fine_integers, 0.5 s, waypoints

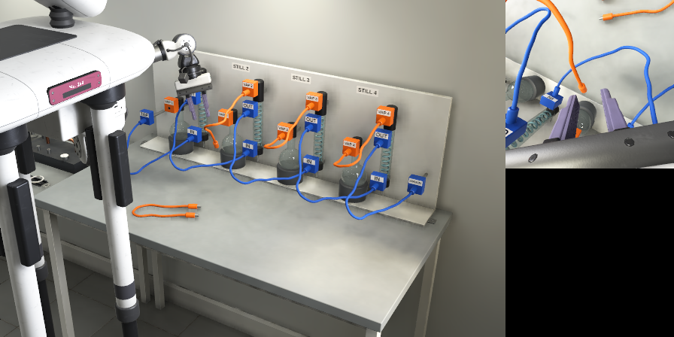R 743 52 245, -4 -28 -96, -57 79 -21, 32. Base. Camera -814 -1066 999, 77 46 -44, 51 -86 1
74280,5158,24458,8898,-28569,3907,3181,0,0,0

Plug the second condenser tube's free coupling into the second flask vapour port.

76736,3880,19163,10461,-27387,6212,3181,3,0,0
